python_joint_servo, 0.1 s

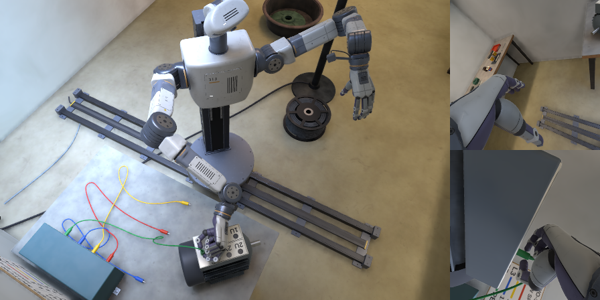R joints 108 14 -129 70 -140 73 -149, 770 -245 221, 27 -91 -31, 96 29 -3, 9, tips 16 30 106, 18 63 108, 7 45 64, -10 43 57, -22 42 51. L joints 13 109 20 111 105 -79 27, 429 401 388, 0 0 -100, -100 0 0, 96, tips 15 12 123, 21 -106 124, 4 -106 125, -13 -107 122, -28 -104 102. Torso joints 632. Base. Camera 1047 -224 1289, -51 13 -85, 25 97 -1
right.servo_j([1.880, 0.242, -2.259, 1.217, -2.435, 1.273, -2.599])
right.gripper.move(0.009)
right.move_thumb(0.016, 0.030, 0.106)
right.move_index(0.018, 0.063, 0.108)
right.move_middle(0.007, 0.045, 0.064)
right.move_ring(-0.010, 0.043, 0.057)
right.move_little(-0.022, 0.042, 0.051)
left.servo_j([0.228, 1.906, 0.355, 1.945, 1.828, -1.385, 0.478])
left.gripper.move(0.096)
left.move_thumb(0.015, 0.012, 0.123)
left.move_index(0.021, -0.106, 0.124)
left.move_middle(0.004, -0.106, 0.125)
left.move_ring(-0.013, -0.107, 0.122)
left.move_little(-0.028, -0.104, 0.102)
torso.move(0.632)
base.move(0.000, 0.000, 0.000)

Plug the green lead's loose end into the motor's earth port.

right.servo_j([1.894, 0.223, -2.240, 1.223, -2.413, 1.310, -2.589])
right.gripper.move(0.023)
right.move_thumb(0.016, 0.017, 0.110)
right.move_index(0.016, 0.078, 0.111)
right.move_middle(0.007, 0.043, 0.072)
right.move_ring(-0.010, 0.040, 0.061)
right.move_little(-0.021, 0.040, 0.055)
left.servo_j([0.230, 1.904, 0.354, 1.947, 1.827, -1.386, 0.478])
